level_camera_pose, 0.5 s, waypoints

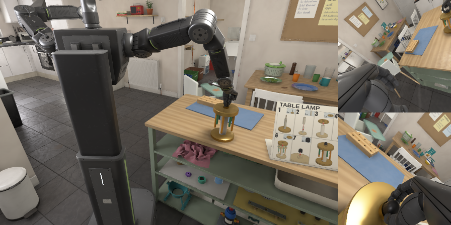R 320 437 960, -1 100 0, 67 1 74, 19, tips 12 22 104, 21 53 106, 6 54 105, -8 34 49, -18 34 44. L -444 144 1342, 2 100 -1, -91 1 -43, 37, tips 12 -14 105, 19 -64 105, 5 -64 105, -8 -34 55, -18 -33 50. Base. Camera 1476, 0 45 89, 100 1 0
R580609490499600500567501574019t500500500i500500500m500500500r500500500l500500500 L389536586502600499409501457037t500500500i500500500m500500500r500500500l500500500 B500500500

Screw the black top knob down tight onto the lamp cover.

R580609490499600500600501497004t503513497i499495498m499498499r499502498 L389536586502600499409501458037i500499500l500500499
